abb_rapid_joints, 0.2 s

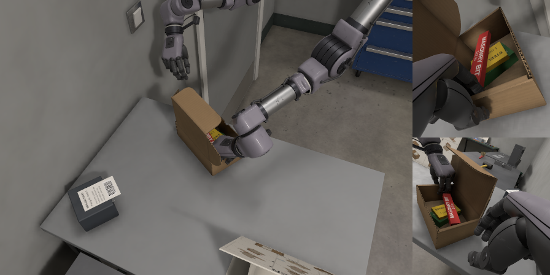R joints 9 13 97 53 -77 -30, 500 -206 164, -8 34 -94, 79 60 15, 25, tips 15 26 124, 22 66 125, 5 66 126, -11 40 66, -27 38 60. L joints 33 -4 46 37 -69 -84, 567 112 48, 3 -5 -100, -26 96 -6, 3, tips 11 -37 124, 21 -53 125, 5 -58 123, -12 -43 56, -28 -40 51. Torso joints 691. Base. Camera 977 649 1012, -33 -53 -78, -81 59 -5
T_ROB_R: MoveAbsJ [9.2,12.9,97.1,52.7,-76.7,-29.7], vmax, fine, tool0;
T_ROB_R: g_MoveTo 24.8;
T_ROB_R: Set_thumb [15.0,26.2,124.5];
T_ROB_R: Set_index [22.2,66.4,125.4];
T_ROB_R: Set_middle [5.0,65.7,125.5];
T_ROB_R: Set_ring [-11.3,40.4,66.0];
T_ROB_R: Set_little [-27.0,37.6,59.6];
T_ROB_L: MoveAbsJ [33.4,-4.4,46.0,36.9,-69.4,-83.5], vmax, fine, tool0;
T_ROB_L: g_MoveTo 3.3;
T_ROB_L: Set_thumb [11.1,-37.2,124.0];
T_ROB_L: Set_index [21.0,-53.1,124.6];
T_ROB_L: Set_middle [5.0,-57.8,123.2];
T_ROB_L: Set_ring [-11.8,-42.8,55.8];
T_ROB_L: Set_little [-27.8,-40.3,51.1];
Set_torso [690.5];
Set_base [0.0,0.0,0.0];

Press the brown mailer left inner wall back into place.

T_ROB_R: MoveAbsJ [7.6,13.3,99.3,54.7,-77.3,-38.4], vmax, fine, tool0;
T_ROB_R: g_MoveTo 19.2;
T_ROB_R: Set_thumb [15.0,27.2,124.5];
T_ROB_R: Set_index [22.2,65.4,125.4];
T_ROB_R: Set_middle [5.0,64.7,125.6];
T_ROB_R: Set_ring [-11.3,39.4,66.0];
T_ROB_R: Set_little [-27.0,37.6,58.6];
T_ROB_L: MoveAbsJ [34.1,-4.3,42.8,37.4,-68.2,-84.1], vmax, fine, tool0;
T_ROB_L: g_MoveTo 0.0;
T_ROB_L: Set_thumb [20.1,-75.0,104.1];
T_ROB_L: Set_index [19.9,-36.0,116.0];
T_ROB_L: Set_middle [5.0,-41.7,116.1];
T_ROB_L: Set_ring [-11.6,-42.6,55.6];
T_ROB_L: Set_little [-27.5,-40.0,51.4];
Set_torso [689.7];
Set_base [-0.1,0.0,0.0];
